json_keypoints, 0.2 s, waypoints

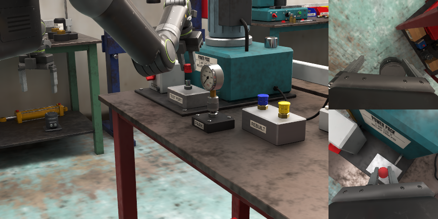R 717 -284 133, 40 -3 -91, -8 -100 0, 25. L 641 235 53, 0 0 -100, 0 -100 0, 110. Camera -695 -695 405, 91 32 -27, 32 -95 -3
{"right": {"points": [669.1, -280.0, 243.2, 719.2, -261.3, 133.5, 715.8, -305.9, 133.4]}, "left": {"points": [641.4, 234.8, 172.8, 641.1, 170.0, 52.7, 641.1, 300.0, 52.9]}}

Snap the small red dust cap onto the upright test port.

{"right": {"points": [668.5, -279.3, 232.6, 717.7, -273.0, 122.9, 716.1, -292.9, 122.8]}, "left": {"points": [641.1, 234.9, 172.9, 641.0, 170.0, 52.8, 641.0, 300.0, 52.9]}}
